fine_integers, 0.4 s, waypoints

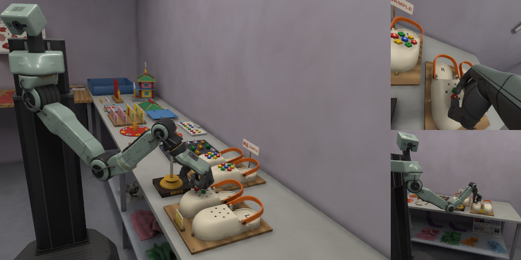R 584 508 93, 0 0 -100, 60 80 1, 4, tips 23 38 129, 25 70 131, 8 53 78, -13 50 69. Base. Camera 1476 93 667, -86 39 -33, 40 92 4
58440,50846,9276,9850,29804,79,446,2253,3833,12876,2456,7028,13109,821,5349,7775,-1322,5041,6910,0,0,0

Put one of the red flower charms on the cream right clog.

58550,50762,9296,9863,29797,101,0,2309,4189,12697,2476,6696,12923,820,5300,7835,-1320,5044,6902,-4,0,-2
